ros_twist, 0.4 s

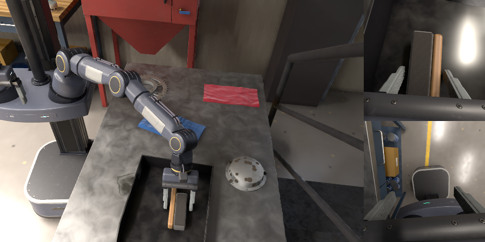R 373 58 245, 0 0 -100, 0 -100 0, 110. L 642 622 24, 48 -6 -88, -12 -99 0, 72. Camera 1137 570 903, -71 7 -70, 5 100 4

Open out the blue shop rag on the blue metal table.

right_twist: {linear: {x: 0.000, y: 0.000, z: 0.000}, angular: {x: 0.00, y: 0.00, z: 0.00}}
right_gripper: {position: 0.110}
left_twist: {linear: {x: -0.086, y: 0.007, z: 0.168}, angular: {x: -0.02, y: 0.04, z: 0.09}}
left_gripper: {position: 0.072}
